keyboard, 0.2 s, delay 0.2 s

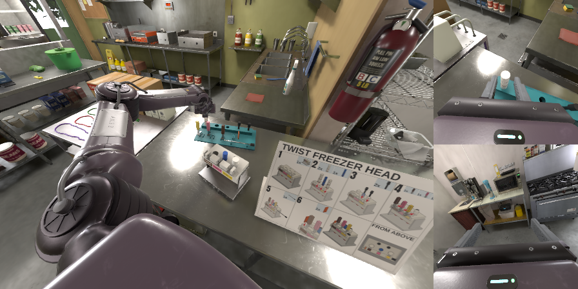R 537 159 -463, 95 26 -17, -23 24 -94, 110. L -69 459 763, -5 62 78, 100 0 6, 36. Base. Head 40 44. Camera 611, 0 69 72, 100 0 0

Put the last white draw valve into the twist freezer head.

L> f1 w1
